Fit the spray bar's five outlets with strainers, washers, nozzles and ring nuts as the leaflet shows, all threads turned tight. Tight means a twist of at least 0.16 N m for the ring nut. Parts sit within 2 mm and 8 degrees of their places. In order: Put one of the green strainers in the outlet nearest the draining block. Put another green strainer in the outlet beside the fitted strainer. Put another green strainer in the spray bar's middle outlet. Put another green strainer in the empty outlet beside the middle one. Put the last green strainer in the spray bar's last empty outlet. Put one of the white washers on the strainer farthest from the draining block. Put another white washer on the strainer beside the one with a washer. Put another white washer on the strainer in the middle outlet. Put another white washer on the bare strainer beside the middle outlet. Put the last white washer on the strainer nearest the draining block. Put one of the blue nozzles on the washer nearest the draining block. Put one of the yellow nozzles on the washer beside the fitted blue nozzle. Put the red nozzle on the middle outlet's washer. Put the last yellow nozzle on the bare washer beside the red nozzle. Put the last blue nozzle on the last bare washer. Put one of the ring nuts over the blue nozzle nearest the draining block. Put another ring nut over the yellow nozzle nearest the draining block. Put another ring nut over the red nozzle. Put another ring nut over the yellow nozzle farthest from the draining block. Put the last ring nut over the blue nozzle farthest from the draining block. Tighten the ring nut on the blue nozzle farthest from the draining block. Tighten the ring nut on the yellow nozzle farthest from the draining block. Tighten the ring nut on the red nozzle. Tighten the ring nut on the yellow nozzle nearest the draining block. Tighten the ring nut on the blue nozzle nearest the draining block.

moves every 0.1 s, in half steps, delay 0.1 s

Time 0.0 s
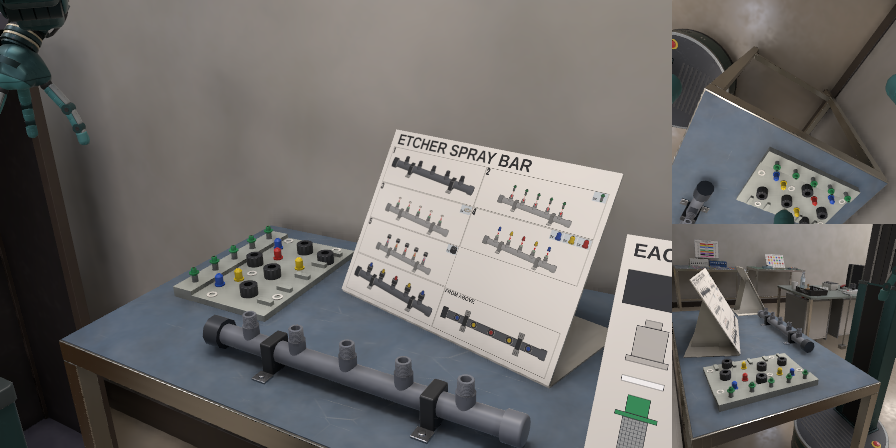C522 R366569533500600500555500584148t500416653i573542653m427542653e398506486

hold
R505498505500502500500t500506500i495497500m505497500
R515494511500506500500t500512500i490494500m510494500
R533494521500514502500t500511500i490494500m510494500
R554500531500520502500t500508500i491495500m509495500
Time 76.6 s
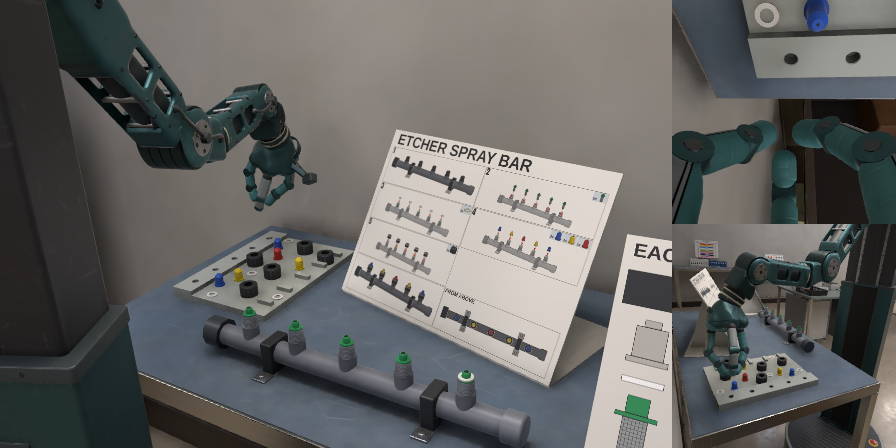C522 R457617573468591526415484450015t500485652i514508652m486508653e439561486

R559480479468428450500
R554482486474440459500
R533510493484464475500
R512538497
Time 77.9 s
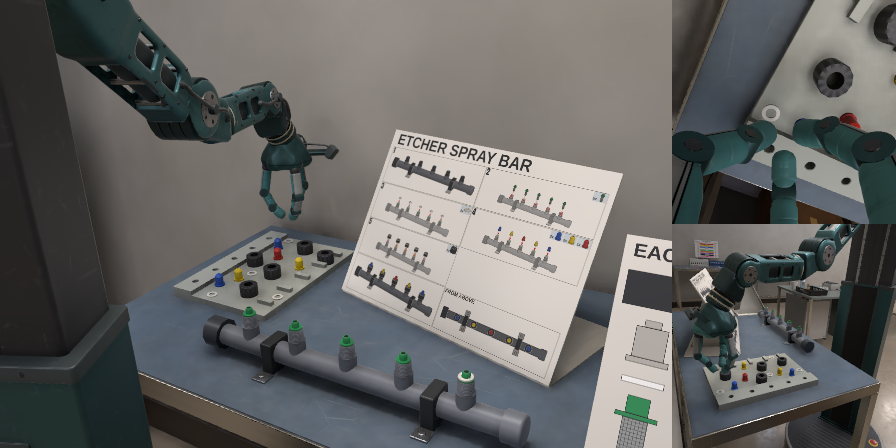C522 R470622568497600496446495416015t500485652i514508652m486508653e442552494

R500536500e500538500
R500534500e500536500
R500522500e500524500
hold
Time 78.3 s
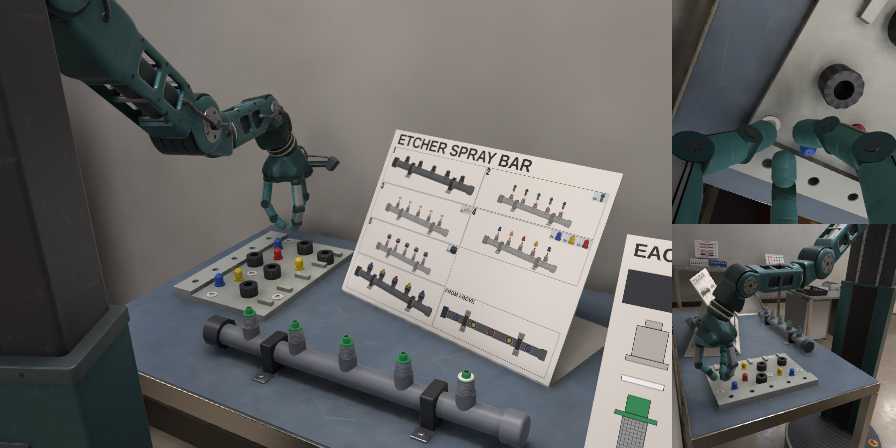C522 R470629568497600495446495416015t500485652i514508652m486508653e442559494

hold
R500498500
hold
hold
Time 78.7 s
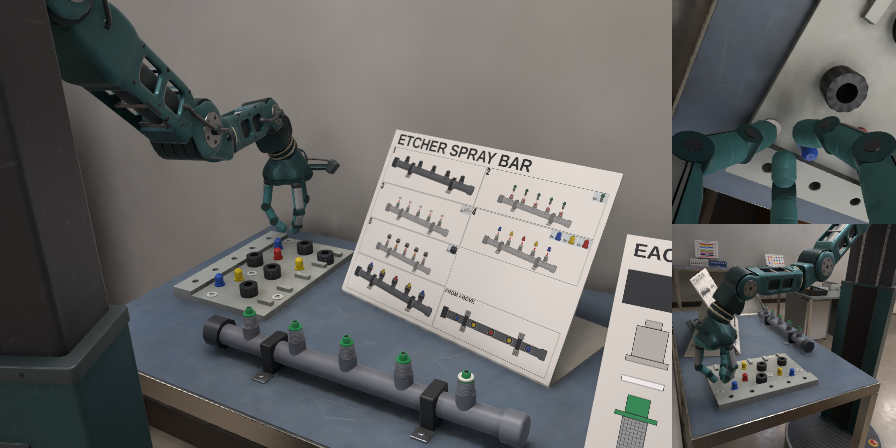C522 R470629568497600496446495416015t500485652i514508652m486508653e442560494

R500494500t500505500i496498500m505497500
R498484500500504500500
R499480504503514497500t500505500i496497500m505497500
R498484509505524495500t500505500i495497500m505497500
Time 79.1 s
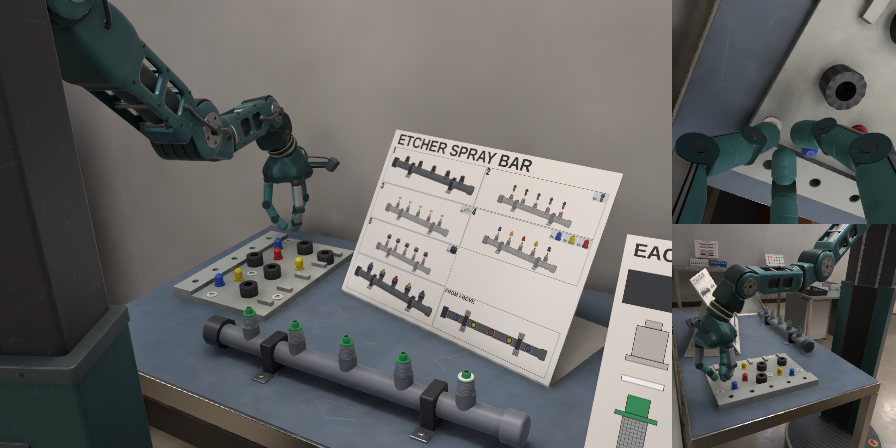C522 R470628568497600496445495417008t500489652i512507653m489506653e441560494

R496502509505526497500t500505500m505497500
R498516509503522497500t500505500i495497500m505497500
R499518504502512498500t500502499i497498499m504498498
R500512502t500505498i493496497m507496496
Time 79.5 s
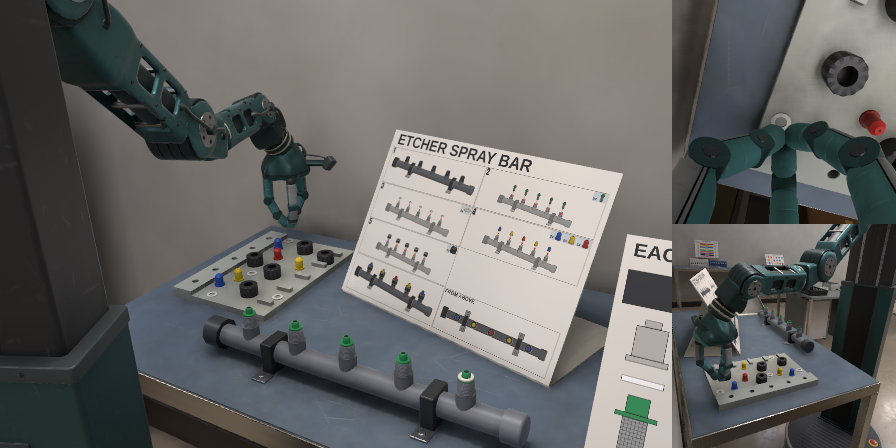C522 R469627570499600499432499426001t500492653i508505653m493504654e440560495

R500508498t500506497i493496496m508496495
hold
Rm507496496
hold
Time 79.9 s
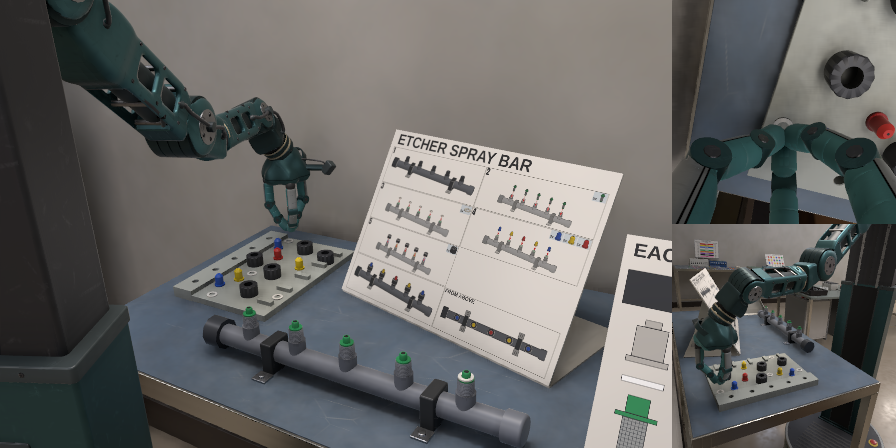C522 R469629570500600500430500429000t500493653i507504653m493504654e439559496

R500504500
R500516500
R500526502
R500528502t500505497
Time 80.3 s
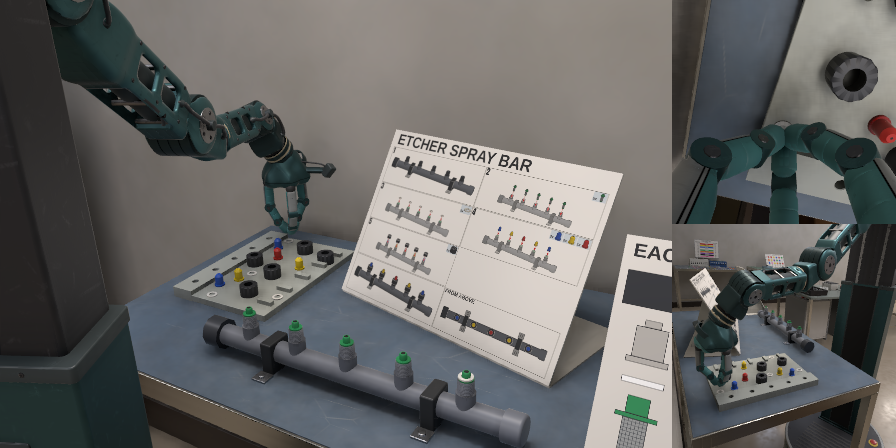C522 R469632570500600499430500428000t500493653i507504653m493504654e439559496

R500522502
R500516500i494497497
R500510498
R503506495m506496497
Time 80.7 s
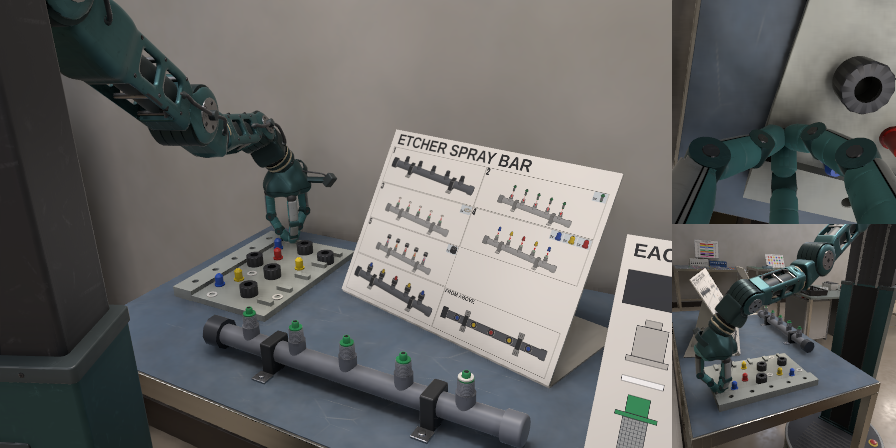C522 R469636571500600500430500428000t500493653i507504653m494504653e440555499

R504504491t500505498
R507506486
R507506486t500504498
R507506484
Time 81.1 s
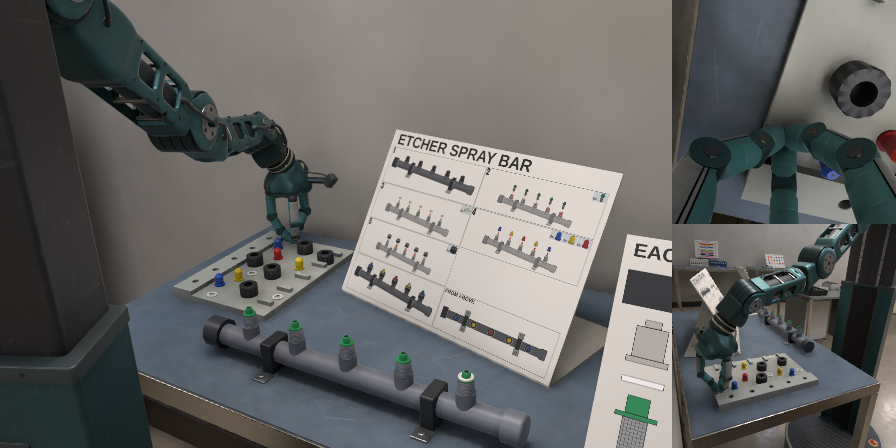C522 R470636570500600501430500428000t500493653i507504653m493504654e440558497

R507504486
R506502489
R503496493
R500486498m506497497
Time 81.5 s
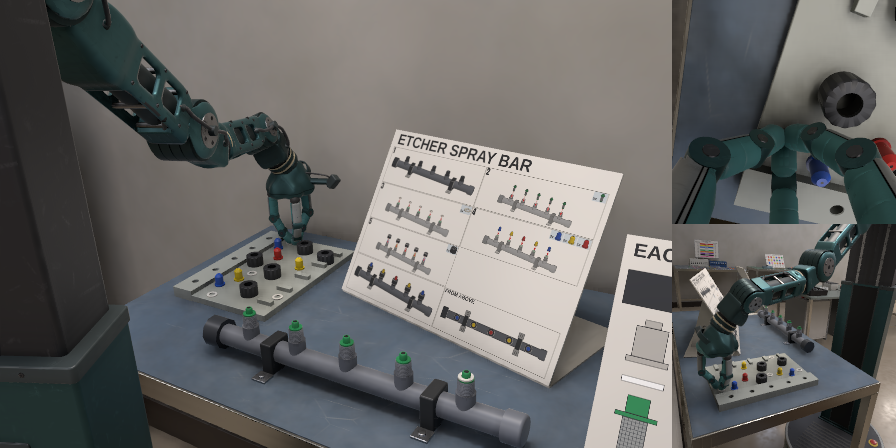C522 R471636568500600500430500428000t500492653i507504653m493504654e440560494

R500476500
R500470500
R500470500500502500500
R500480500
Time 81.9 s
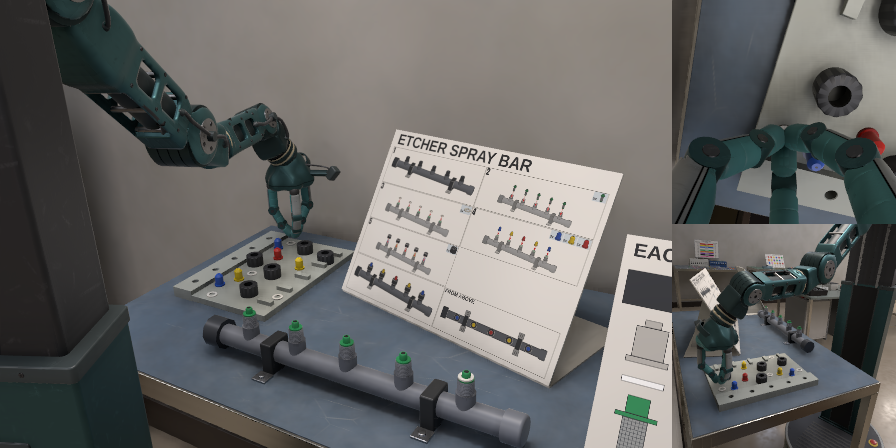C522 R471630567500600500430500429000t500492653i507504653m493504654e440562493

hold
hold
Ri495497497
Rm505497497
R500492500500508500500t500500498i498499497m502499497
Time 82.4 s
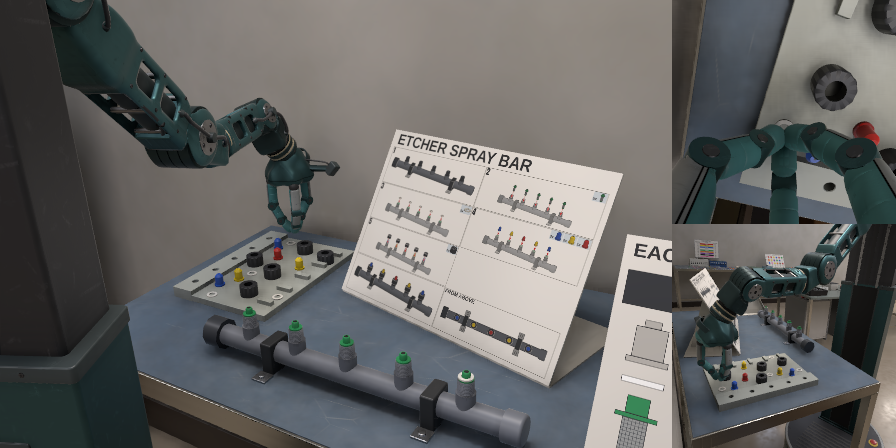C522 R471629567500600500429500429000t500492653i507504653m493504654e440562492

R498484500500518500500t500494499i503502499m496503499
R498480500500534500500t500491500i507504500m492505500
R498478500500550500500t500492500
R498476500498566500500t500496500m495503500
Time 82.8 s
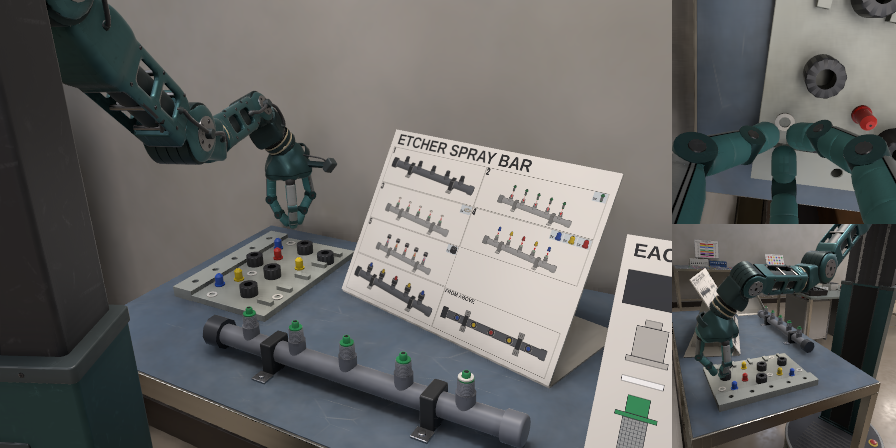C522 R471626567500600500417500444011t500485652i511506652m488507653e439561494

R498474500500580500500
R498472500504590501500
R498472500509594502500t500501500m501500500
R498474498513596503500
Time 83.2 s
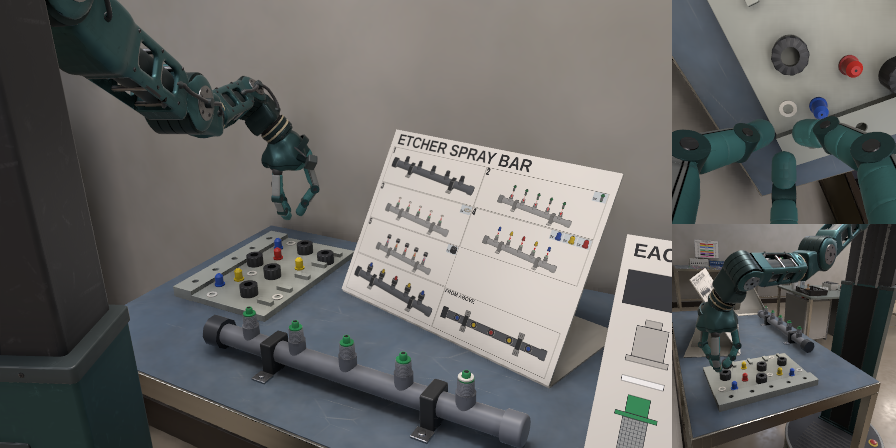C522 R471620568499600503400499501017t500483652i514508653m485509653e438552502

R498474498515596505500
R498474498516596509500
R498474498519596510500i499500500
R500476498517594511500
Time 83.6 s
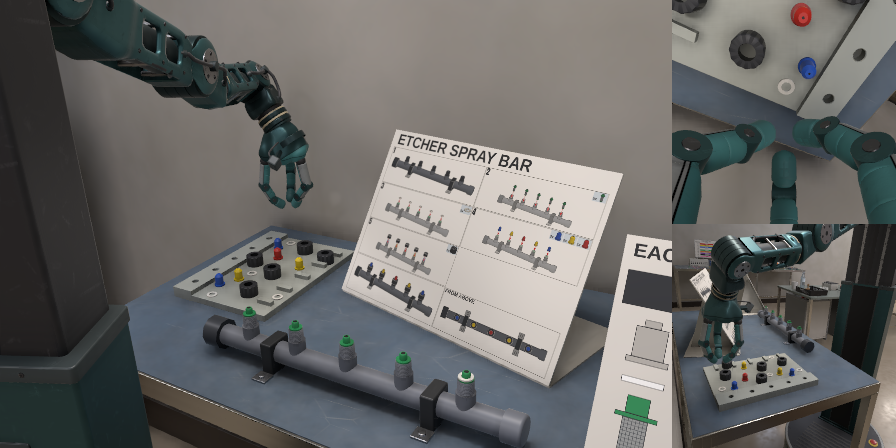C522 R470615568500599516425490566016t500484652i514508653m486508653e441539509

R500478498517594513500
R498474498513596513500
R497478497510596516500
R498474500508596519500
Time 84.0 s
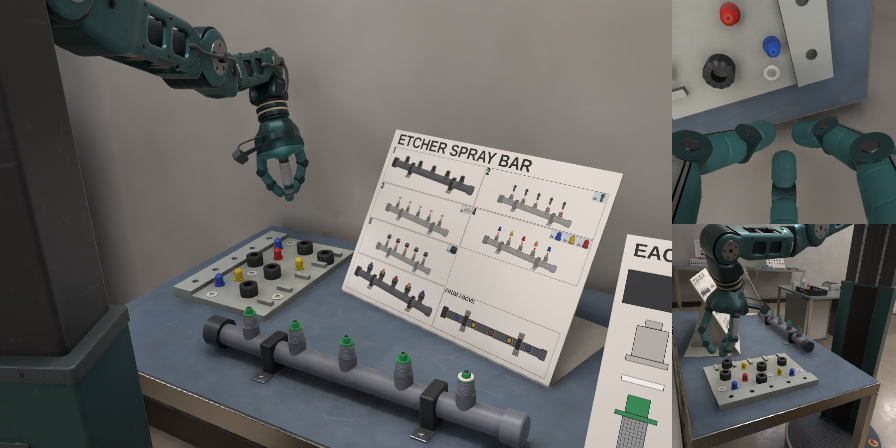C522 R470610568506597525488476596015t500484652i513508653m486508653e444536509

R498478500506596519500
R500476502502598520500
R500476502500596518500e526486496
R500478502498598519500
